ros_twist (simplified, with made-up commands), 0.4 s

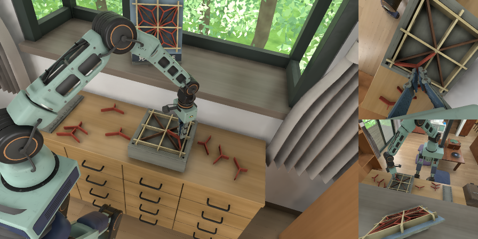R 479 -360 127, 4 -4 -100, 70 72 0, 5. Base. Camera -269 -451 934, 71 11 -69, 26 -96 12

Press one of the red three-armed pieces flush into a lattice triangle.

twist: {linear: {x: 0.004, y: -0.004, z: -0.017}, angular: {x: 0.11, y: 0.11, z: -0.02}}
gripper: {position: 0.000}
cmd_vel: {linear: {x: 0.000, y: 0.000}, angular: {z: 0.000}}
